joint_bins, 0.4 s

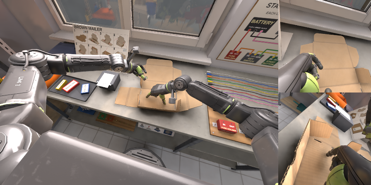R joints 62 24 -82 85 81 -51 -28, 464 18 17, -1 -1 -100, 14 99 -1, 72, tips 15 -12 123, 15 106 123, 6 44 74, -10 40 66, -21 39 59. L joints 80 49 -98 100 60 -33 103, 551 104 123, 0 -74 -68, -93 -26 28, 33, tips 15 -14 109, 15 -80 110, 6 -43 74, -10 -40 66, -22 -39 59. Torso joints 395. Base. Head 16 54. Camera 93 21 594, 56 16 -81, 28 -96 0

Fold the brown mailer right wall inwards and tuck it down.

125 126 128 123 128 130 124 192 128 128 128 128 128 128 128 128 128 128 128 128 128 128 128 128 127 128 127 129 128 127 87 128 128 128 128 128 128 128 128 128 128 128 128 128 128 128 128 128 128 128 128 128
